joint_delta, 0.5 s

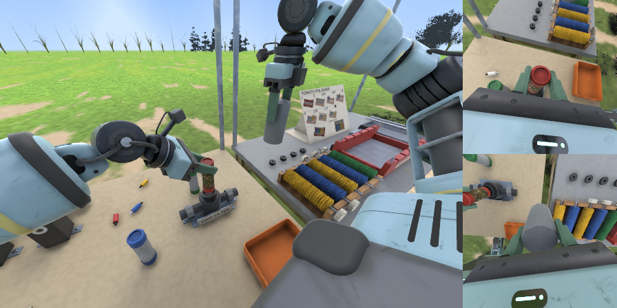R joints -7 114 67 96 114 -112 -157, 438 -422 308, 1 0 -100, 14 -99 0, 57. L joints 125 2 -85 79 -69 46 -28, 492 -220 194, -5 -78 -62, -99 12 -7, 34. Torso joints 355. Base. Camera 200 -57 454, 64 -53 -56, -64 -77 0

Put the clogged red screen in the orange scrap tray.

R496498498504498504500490 L516493508609414525158466 T504 B500500500
